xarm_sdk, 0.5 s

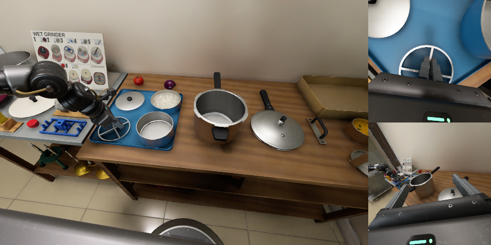R 396 -393 276, 71 70 -7, 70 -71 -8, 110. L 501 339 21, 26 -27 -93, -72 -69 0, 6. Base. Head 8 49. Camera 127 10 519, 65 9 -76, 13 -99 0
right.set_servo_cartesian([395.9, -393.3, 276.2, -132.6, -84.1, -2.6])
right.set_gripper_position(850)
left.set_servo_cartesian([501.0, 339.4, 21.1, -179.8, -22.0, -46.3])
left.set_gripper_position(43)
base.move(0.0, 0.0, 0.0)
head.move(7.6, 49.4)

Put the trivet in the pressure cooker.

left.set_servo_cartesian([501.0, 339.9, 40.6, -179.9, -22.0, -46.2])
left.set_gripper_position(1)
